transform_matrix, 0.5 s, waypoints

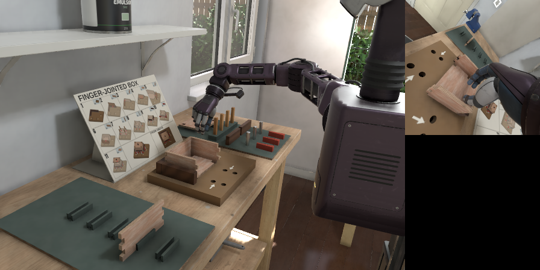R 490 -374 152, 13 0 -99, 18 98 3, 23, tips 12 22 104, 20 57 105, 6 57 105, -8 34 55, -18 34 49. Base. Camera 149 628 549, 30 -88 -37, -94 -34 5
matrix: -0.974 0.184 0.134 0.490 0.186 0.983 0.001 -0.374 -0.131 0.026 -0.991 0.152; gripper: 0.023; thumb: 0.012 0.022 0.104; index: 0.020 0.057 0.105; middle: 0.006 0.057 0.105; ring: -0.008 0.034 0.055; little: -0.018 0.034 0.049
base: 0.000 0.000 0.000

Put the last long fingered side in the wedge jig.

matrix: -0.767 0.631 -0.116 0.491 0.642 0.751 -0.156 -0.233 -0.011 -0.194 -0.981 0.160; thumb: 0.013 0.021 0.104; middle: 0.006 0.058 0.105; ring: -0.009 0.034 0.055
